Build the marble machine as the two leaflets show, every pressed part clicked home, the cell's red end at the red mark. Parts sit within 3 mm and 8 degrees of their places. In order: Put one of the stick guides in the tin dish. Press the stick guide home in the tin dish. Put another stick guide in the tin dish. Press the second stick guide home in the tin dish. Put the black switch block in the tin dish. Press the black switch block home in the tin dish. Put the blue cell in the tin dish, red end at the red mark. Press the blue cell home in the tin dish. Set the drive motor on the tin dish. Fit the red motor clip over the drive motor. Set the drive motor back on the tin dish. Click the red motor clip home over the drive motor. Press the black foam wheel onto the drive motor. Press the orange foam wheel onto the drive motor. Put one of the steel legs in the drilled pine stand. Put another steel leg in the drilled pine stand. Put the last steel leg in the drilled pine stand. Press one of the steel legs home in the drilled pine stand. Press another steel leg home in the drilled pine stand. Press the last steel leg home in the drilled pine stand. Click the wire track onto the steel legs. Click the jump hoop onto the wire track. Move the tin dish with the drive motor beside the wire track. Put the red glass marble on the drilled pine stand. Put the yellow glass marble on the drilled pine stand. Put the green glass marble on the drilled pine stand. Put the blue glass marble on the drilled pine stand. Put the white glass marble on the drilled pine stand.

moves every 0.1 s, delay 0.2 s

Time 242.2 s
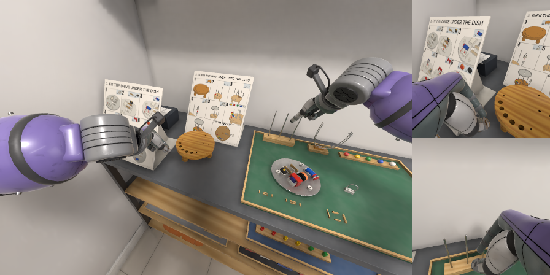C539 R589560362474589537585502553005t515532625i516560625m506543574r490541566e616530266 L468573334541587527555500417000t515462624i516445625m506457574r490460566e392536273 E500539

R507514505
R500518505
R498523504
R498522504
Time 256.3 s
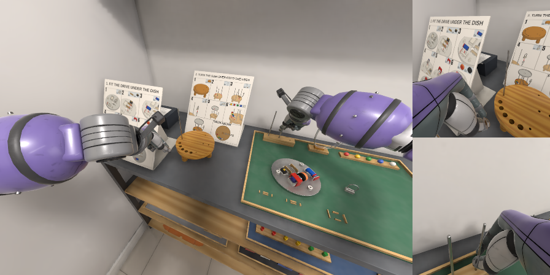C539 R584581374483592537591500541000t515538624i516555626m506543574r490540566e605535279 L468573334541587527555500417000t515462624i516445625m506457574r490460566e392536273 E500539

Rt501507497i501492497m500500497r500500497
Ri501493497
Rt501509497i501491497m500500497r500500497
Ri501492498m500500497r500500497
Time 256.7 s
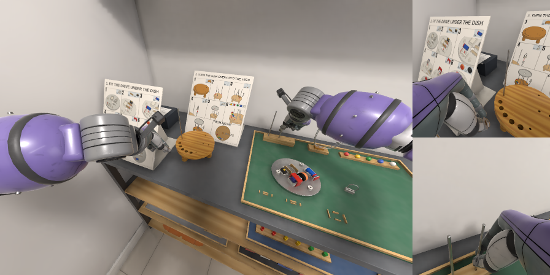C539 R584581374483592537591500541000t515539624i516553626m506543572r490540564e605535279 L468573334541587527555500417000t515462624i516445625m506457574r490460566e392536273 E500539

Rm500500497
Rt501508498m500500497r500500497
R500497500
R500491500m500500497r500501497
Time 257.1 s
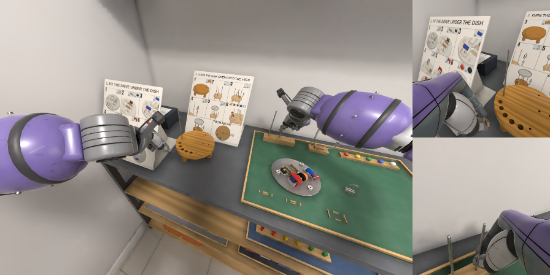C539 R584581374483592537591500541000t515539624i516553626m506543568r490541561e605535279 L468573334541587527555500417000t515462624i516445625m506457574r490460566e392536273 E500539

R500485498501500501500
R500480496502500501500
R497478488m500501499r500501499
R491478477501500500500
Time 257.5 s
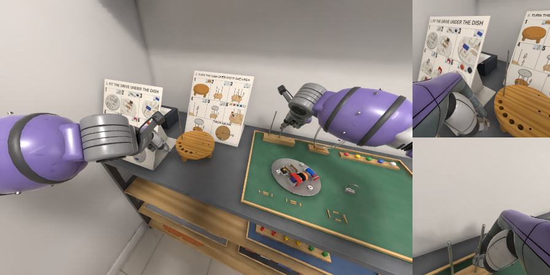C539 R584576373483591538591500541000t515539625i516553626m506543565r490541558e606533278 L468573334541587527555500417000t515462624i516445625m506457574r490460566e392536273 E500539

R487474471
R485470472500499500500e508486491
R479476481499497500500e501487499
R469487492499495500500e493494508
